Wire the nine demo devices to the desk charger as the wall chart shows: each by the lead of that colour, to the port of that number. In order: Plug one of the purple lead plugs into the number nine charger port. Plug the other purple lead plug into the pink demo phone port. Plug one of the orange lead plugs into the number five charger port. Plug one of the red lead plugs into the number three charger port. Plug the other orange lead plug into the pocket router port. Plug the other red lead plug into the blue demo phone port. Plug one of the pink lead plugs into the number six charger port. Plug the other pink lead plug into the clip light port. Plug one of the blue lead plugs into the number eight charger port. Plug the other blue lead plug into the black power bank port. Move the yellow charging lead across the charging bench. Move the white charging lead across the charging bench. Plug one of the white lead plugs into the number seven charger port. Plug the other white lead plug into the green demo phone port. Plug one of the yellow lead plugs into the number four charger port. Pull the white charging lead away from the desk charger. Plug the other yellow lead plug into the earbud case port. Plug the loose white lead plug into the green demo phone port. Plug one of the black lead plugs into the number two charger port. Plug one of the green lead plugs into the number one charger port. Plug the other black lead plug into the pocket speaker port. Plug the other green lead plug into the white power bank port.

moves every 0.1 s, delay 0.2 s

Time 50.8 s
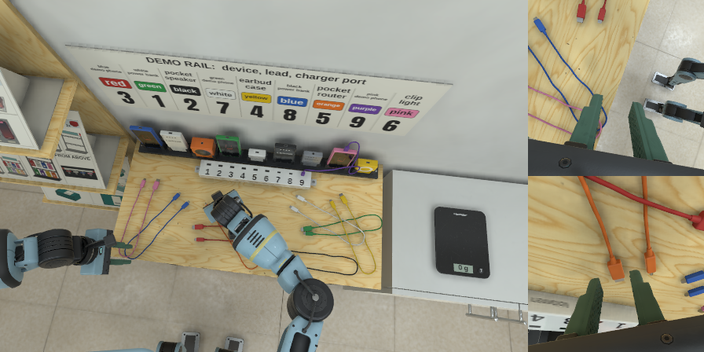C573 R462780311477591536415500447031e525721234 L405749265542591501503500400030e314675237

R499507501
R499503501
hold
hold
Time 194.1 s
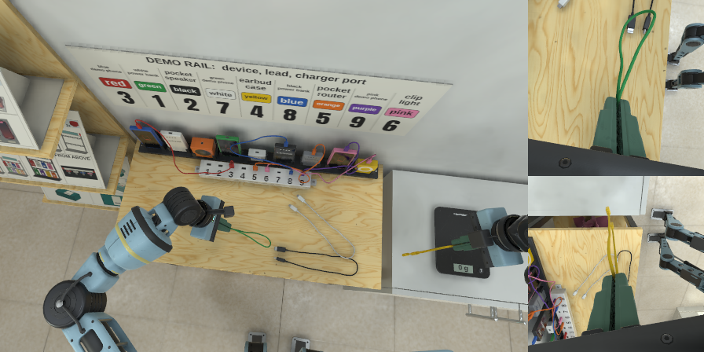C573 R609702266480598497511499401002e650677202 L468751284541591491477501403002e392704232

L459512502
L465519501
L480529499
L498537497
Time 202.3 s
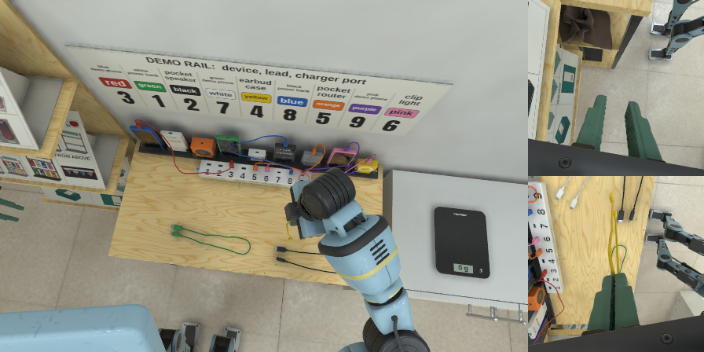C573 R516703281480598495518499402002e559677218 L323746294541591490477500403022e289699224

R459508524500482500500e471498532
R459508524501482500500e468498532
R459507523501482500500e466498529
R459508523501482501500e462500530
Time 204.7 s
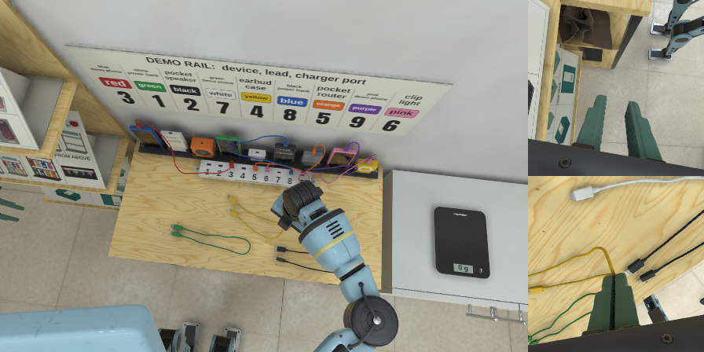C573 R516763286488598484578499437002e555700226 L323746294541591490477500403022e289699224

R522532489
R518525492
R513518494
R509512496500500500520
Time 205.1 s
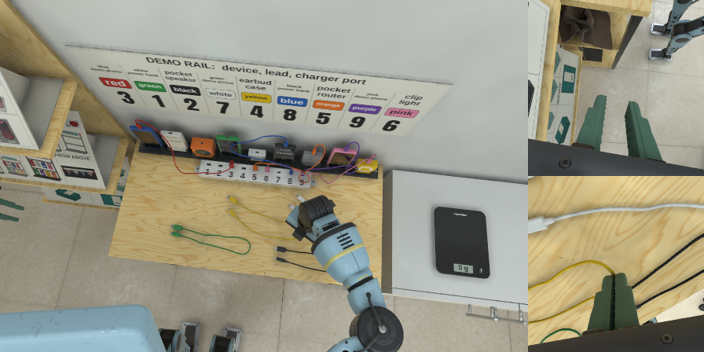C573 R528779281488598484578500437002e559707219 L323746294541591490477500403022e289699224

R505506498
hold
hold
hold
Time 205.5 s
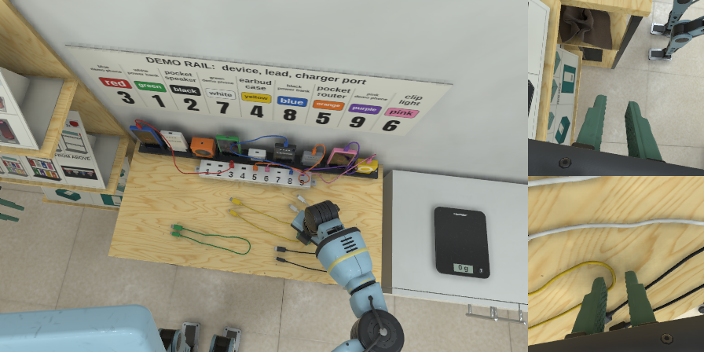C573 R530783280488598484578500437022e560709217 L323746294541591490477500403022e289699224

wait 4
R500499499
hold
R500500500
hold
R500499500500501500506
R500491500500504500500
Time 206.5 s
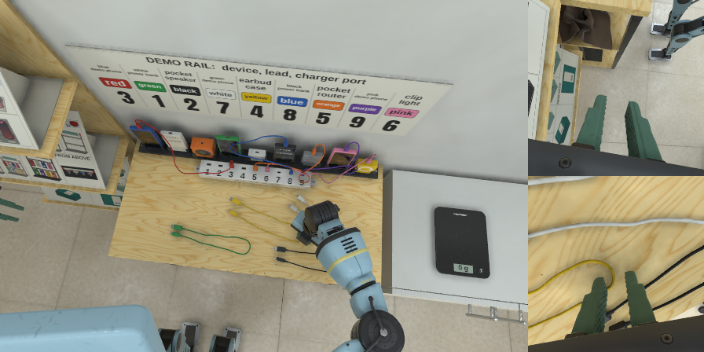C573 R530782280488598484578500437022e560708217 L323746294541591490477500403022e289699224

R499482501501510500500e505490495
R499478504503520501500e507488492
R498479507503528501500
R497483511503532502500
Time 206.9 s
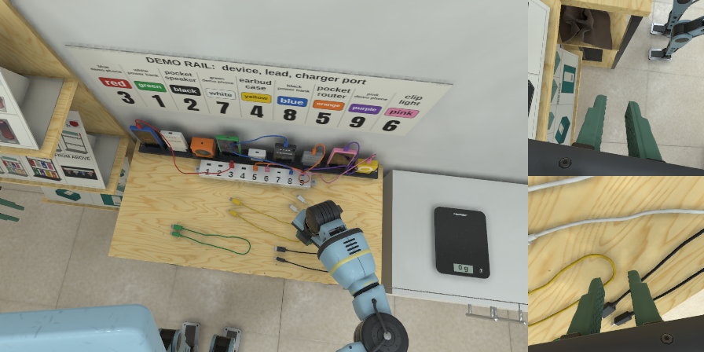C573 R530777280486598487570501429028e561706216 L323746294541591490477500403022e289699224

R497487516503532504500
R497493520502532505500
R497499522501533505500
R496504522500532506500e497502505
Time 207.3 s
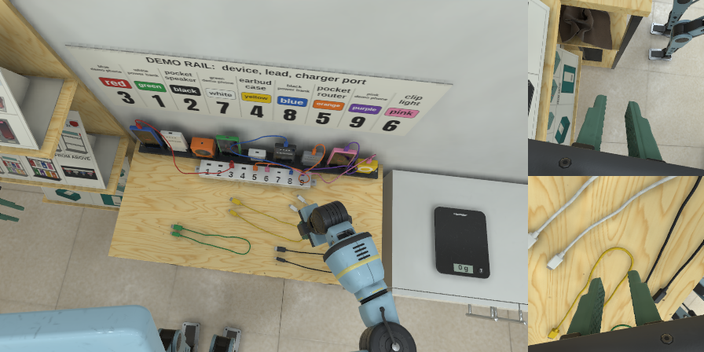C573 R529770286478598500529507405028e563704212 L323746294541591490477500403022e289699224

R497506521500532507500e498502504
R497508521500532508500e498505503
R497509520500531508500
R498507518500527508500
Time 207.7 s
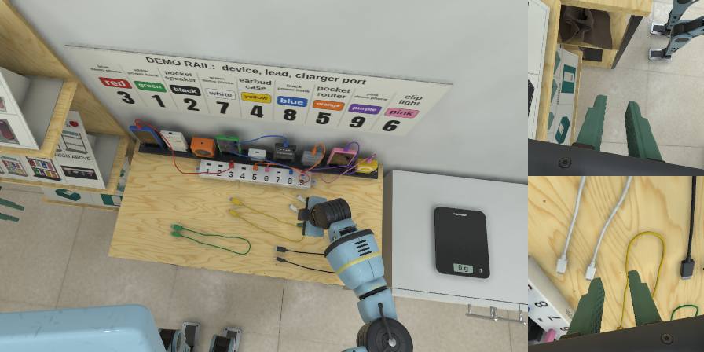C573 R528772295472595513479507403028e562705214 L323746294541591490477500403022e289699224

R498507514499523507500
R498505511499517506500
R498503508500512504500
R500502504500507502500
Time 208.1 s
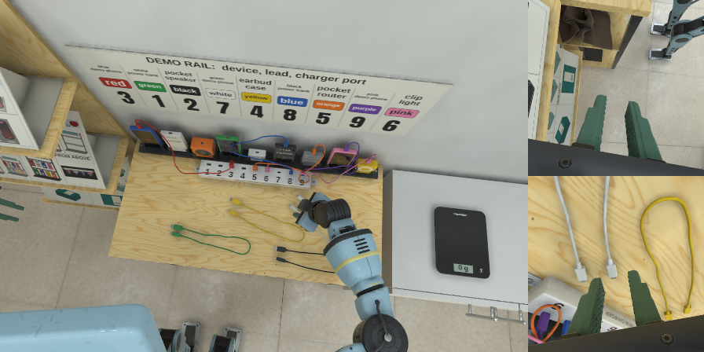C573 R527775303468592524443501418028e561708215 L323746294541591490477500403022e289699224

R500500501
hold
hold
R497508502500498500500
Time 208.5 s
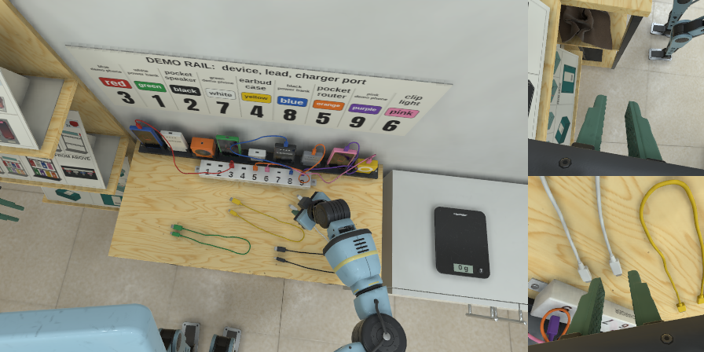C573 R526776304467591527436499423028e561709216 L323746294541591490477500403022e289699224

R494516504500497500500
R495518503
R497514502501499500500
R499510501
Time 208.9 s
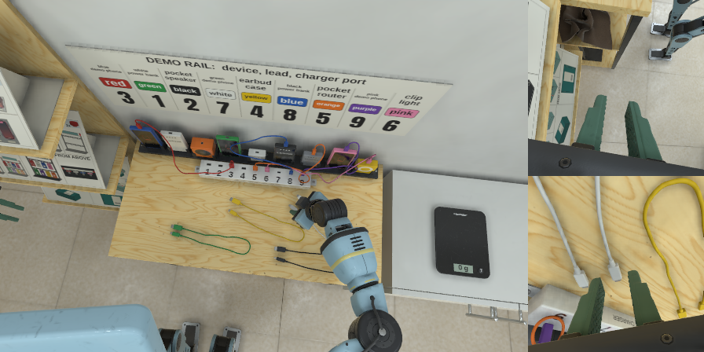C573 R525780305467591526438499422028e559711217 L323746294541591490477500403022e289699224

R500508500
hold
hold
R500502500499500500472
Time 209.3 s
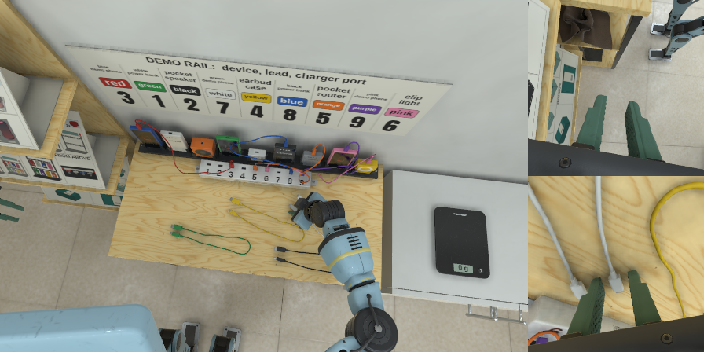C573 R524784306466590526439500421027e558713218 L323746294541591490477500403022e289699224

hold
hold
hold
R498499499
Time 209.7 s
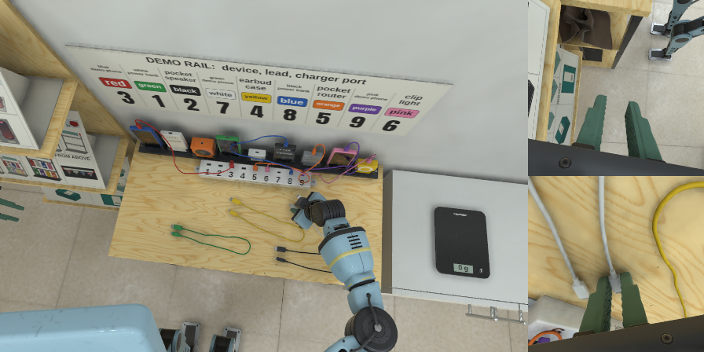C573 R525784306466591526438500421011e558713218 L323746294541591490477500403022e289699224

R499488499500499499500e502491500
R500476500501497497500e504485499
R502474501504490490500e504484499
R503481501508483482500e503485500
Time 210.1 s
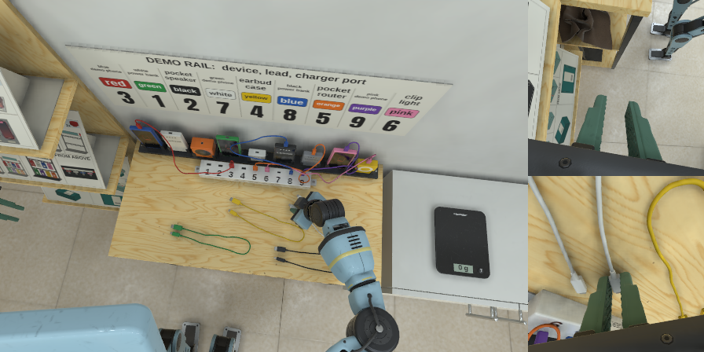C573 R524780306467591526439501421011e559712218 L323746294541591490477500403022e289699224

R504482501509479478500
R504482502509479478500
R503483502509479478500
R502482503510479477500
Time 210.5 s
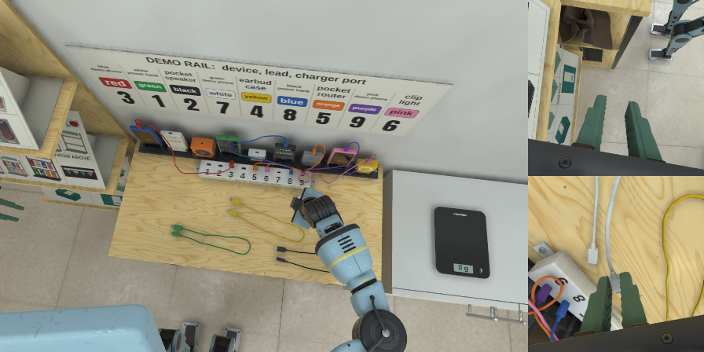C573 R526771306486594530465524409011e560705218 L323746294541591490477500403022e289699224

R500482503510479478500
R497483504509479478500
R494484506509479478500
R491486506509479478500e497492505
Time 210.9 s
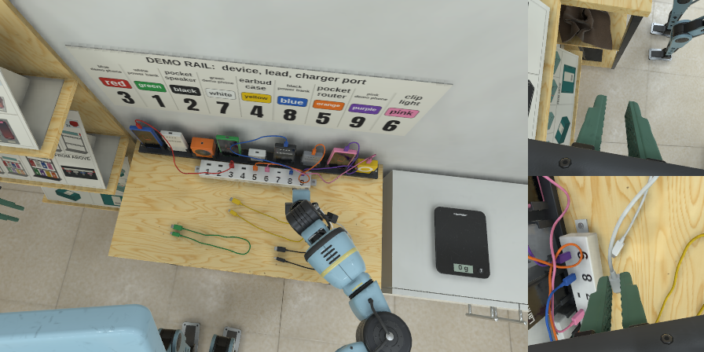C573 R526762308509589544513543411011e561700218 L323746294541591490477500403022e289699224

R488491507510479478500e496494506
R485495508510479478500
R484499509510479478500
R485501510510479478500
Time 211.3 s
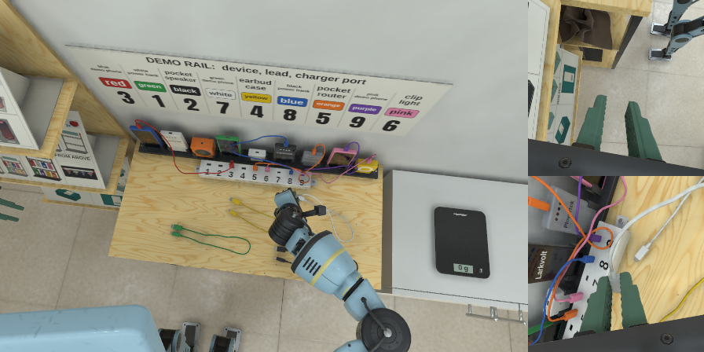C573 R522758310519578559550544425011e560698219 L323746294541591490477500403022e289699224

R486504511509479478500
R487506511509479478500
R488507511510479478500
R489508511510479478500
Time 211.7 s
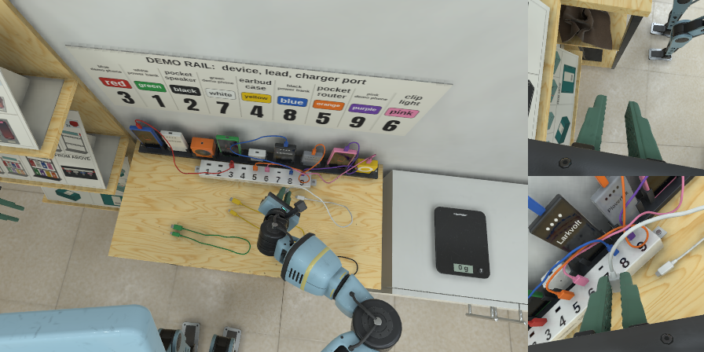C573 R515759316522559578586526456011e556700224 L323746294541591490477500403022e289699224

R491509510508481481500
R492509509507485485500e496504505
R493512510504492491500e492504509
R493513510e491508509
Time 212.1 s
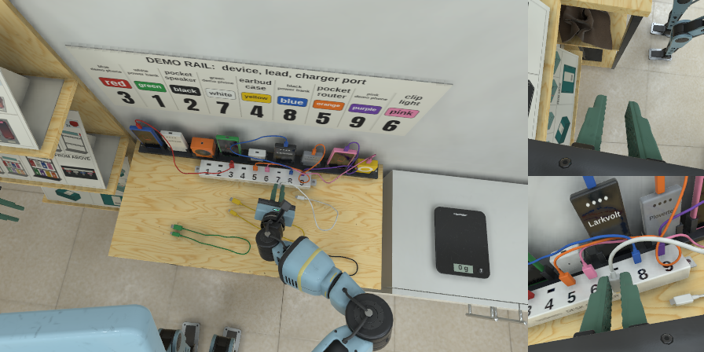C573 R511763320514545588598504482011e555703225 L323746294541591490477500403022e289699224

R496508506
R499503502500500500500
hold
hold
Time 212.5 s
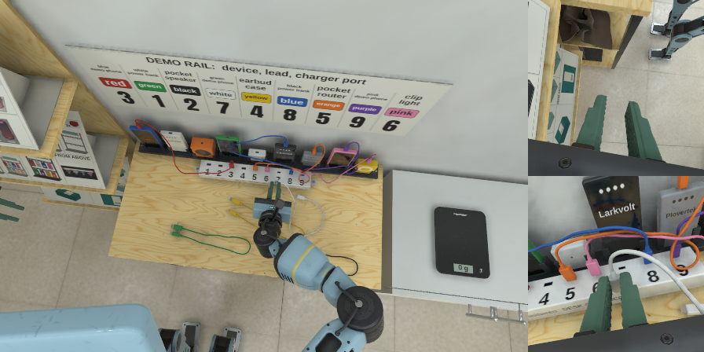C573 R508767323513542590599500486011e552706229 L323746294541591490477500403022e289699224

R503501507
R505502515
R506503521
R506503523500499500500
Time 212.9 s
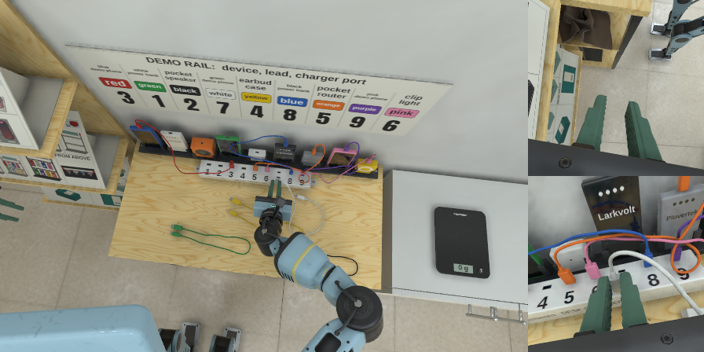C573 R509767325513542590599500486011e552706229 L323746294541591490477500403022e289699224

R505504519
R504505512
R501505507
R500503504
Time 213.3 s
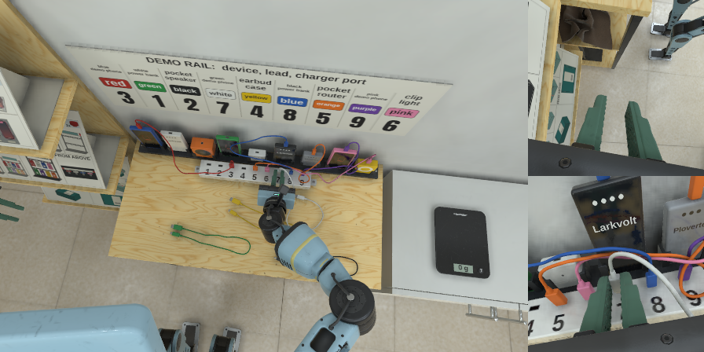C573 R512769334512542590599500487011e548707232 L323746294541591490477500403022e289699224

R501502502
hold
hold
hold
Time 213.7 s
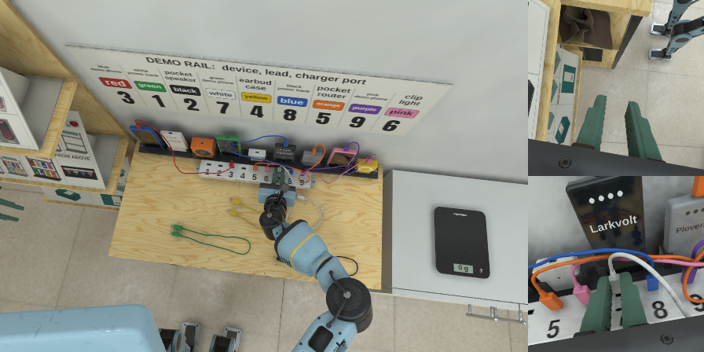C573 R512770336512542590599500487011e547708233 L323746294541591490477500403022e289699224

R499501500
R499504499
R499506499
R500505500
R500505499
R500506499
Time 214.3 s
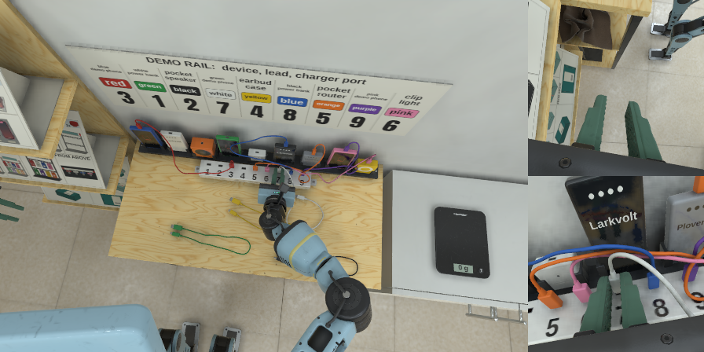C573 R512771336512541590599500487011e546709233 L323746294541591490477500403022e289699224

R500507499
R500508499
R500509499
hold
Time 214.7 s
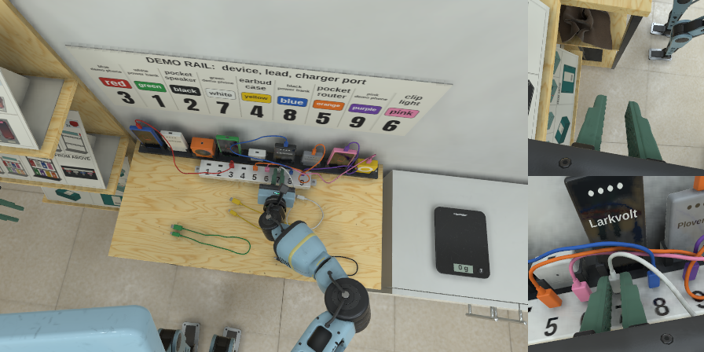C573 R512772336512540591599500487011e546710233 L323746294541591490477500403022e289699224

hold
hold
R500510500
R500511500
R500511500
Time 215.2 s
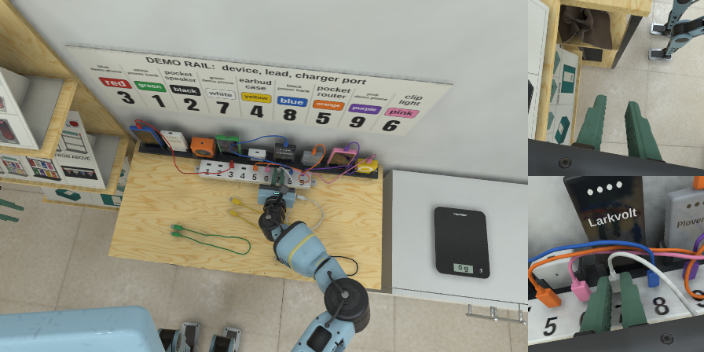C573 R512772335512540591599500487011e546711233 L323746294541591490477500403022e289699224

R500509500
R500510499
R500511499
R500512499
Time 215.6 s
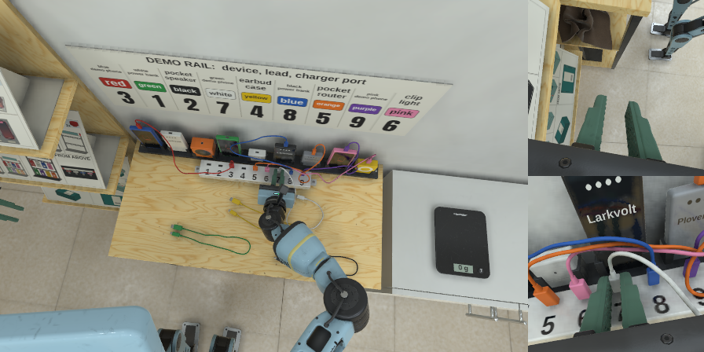C573 R512773336512540591599500487011e546711233 L323746294541591490477500403022e289699224

R500513500
hold
hold
hold
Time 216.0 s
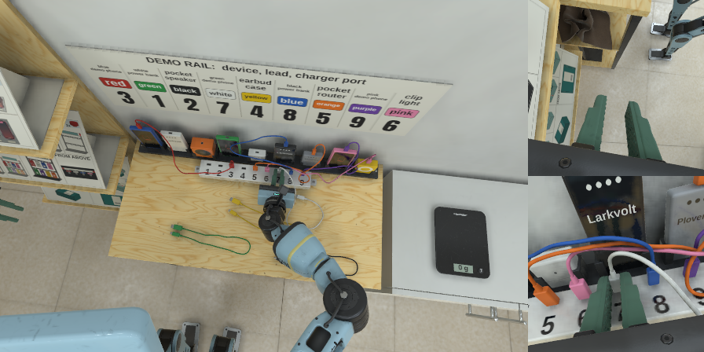C573 R512773335512539591599500487011e546712233 L323746294541591490477500403022e289699224

R500510500
R500507500
R500503500
R499500500
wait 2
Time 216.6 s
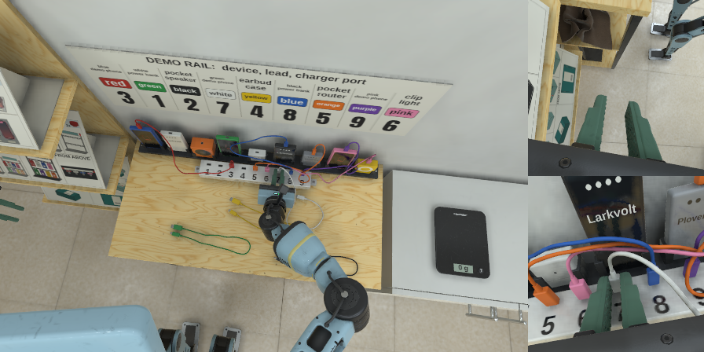C573 R512773336512541591599500487011e546711233 L323746294541591490477500403022e289699224

hold
hold
R500500499499500501512
hold
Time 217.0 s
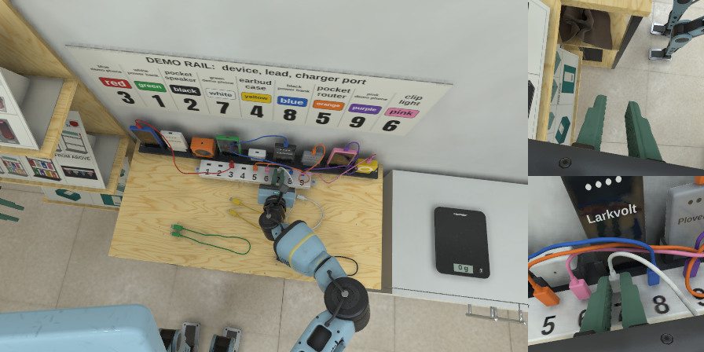C573 R512773336512542590599500487011e546711233 L323746294541591490477500403022e289699224

R500500500500500500500
R500500500
hold
hold
hold
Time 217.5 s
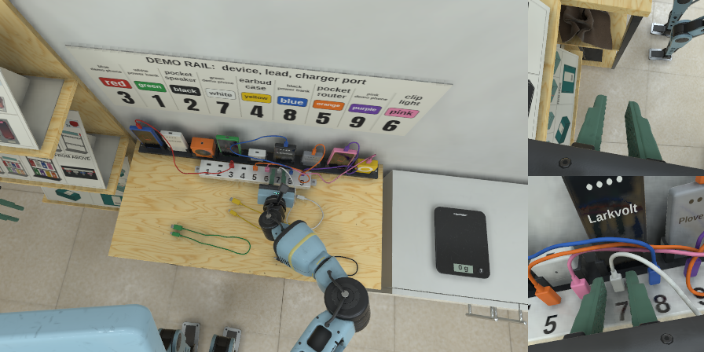C573 R511773335512542590599500487023e546710233 L323746294541591490477500403022e289699224

hold
hold
R501501500
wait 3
R498497487
R497492473
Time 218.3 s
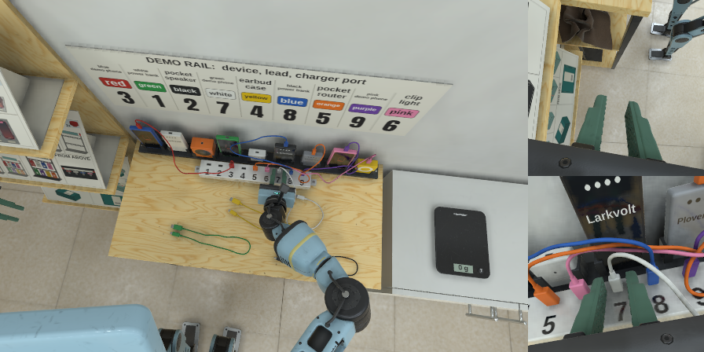C573 R512773335512542590599500487023e546710233 L323746294541591490477500403022e289699224

R499489465497504504500
R501488462494509509500
R504490467490514515500
R507493473487517519505e510484490
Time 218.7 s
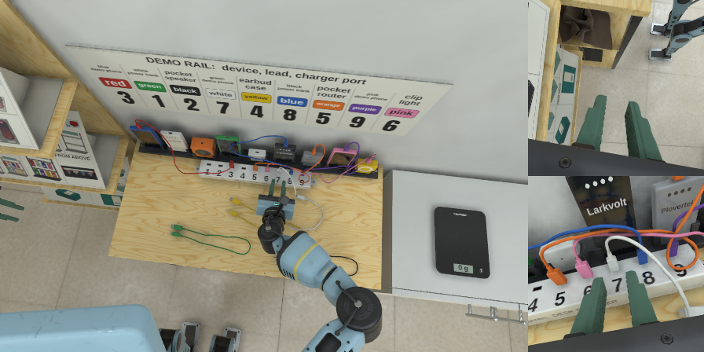C573 R511768321514547587598506481023e554707226 L323746294541591490477500403022e289699224

R509492478486519520500
R511492479486520521500
R513493479486520521500
R515491482486519521500
